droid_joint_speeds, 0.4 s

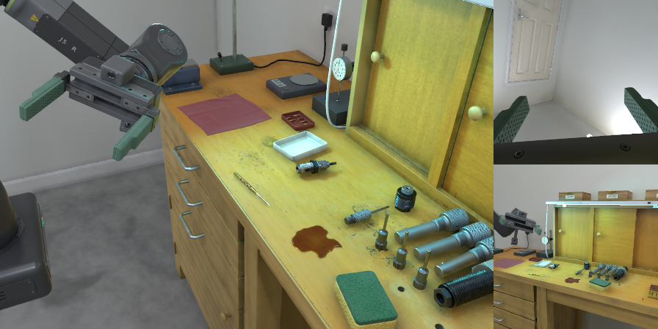R joints 18 22 113 -71 103 -60, 266 -307 1216, -66 -75 -7, 73 -61 -30, 110. Torso joints 478. Camera 248 -827 1472, 36 76 -54, 91 -42 0

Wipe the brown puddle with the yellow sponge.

[0.00, 0.02, -0.04, 0.01, -0.02, 0.10, 0.00, 0.000]
